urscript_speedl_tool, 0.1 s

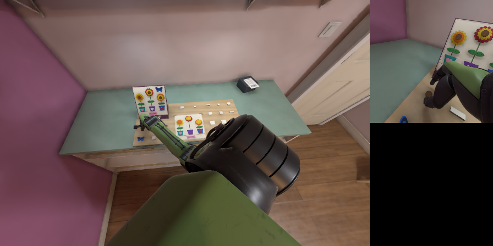R -295 716 431, -41 91 -7, -29 -6 95, 23, tips 15 20 124, 15 73 125, 7 43 74, -10 40 66. Base. Head -46 57. Camera 756, 0 84 54, 100 0 0

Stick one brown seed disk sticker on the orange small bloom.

speedl(in_tool([-0.015, -0.004, 0.036, 0.05, -0.02, 0.02]), a=5)
rq_move(237)
set_thumb([0.000, 0.042, 0.000])
set_index([0.000, -0.040, 0.000])
set_middle([0.000, 0.000, 0.000])
set_ring([0.000, 0.000, 0.000])
set_base([0.000, 0.000, 0.00])
set_head([0.00, 0.00])
